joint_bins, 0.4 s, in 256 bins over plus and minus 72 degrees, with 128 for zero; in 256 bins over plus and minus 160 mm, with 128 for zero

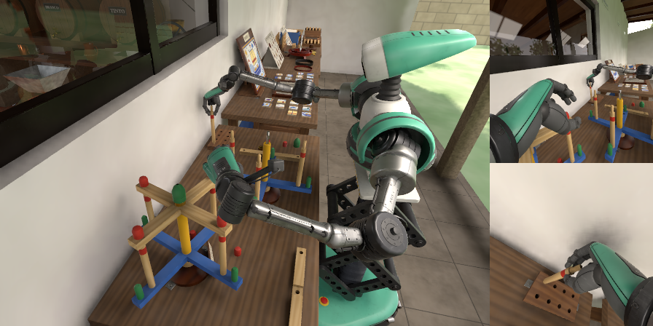R joints 83 24 -48 47 46 -70 14, 738 -254 195, -1 0 -100, 100 -1 -1, 10, tips 16 34 123, 24 60 125, 6 59 125, -10 40 62, -21 40 56. L joints 36 71 -1 77 141 -84 -33, 467 385 356, -1 -76 -65, -68 48 -55, 34, tips 15 -23 124, 24 -71 126, 7 -72 125, -10 -41 66, -22 -39 60. Torso joints 249. Base. Camera 317 978 774, 17 -81 -56, -98 -22 2

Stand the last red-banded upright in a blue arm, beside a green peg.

132 127 129 126 128 125 127 0 128 128 128 128 127 128 128 127 128 128 128 126 127 128 126 128 128 128 128 128 128 128 89 128 128 128 128 128 128 128 128 128 128 128 128 128 128 128 128 128 128 128
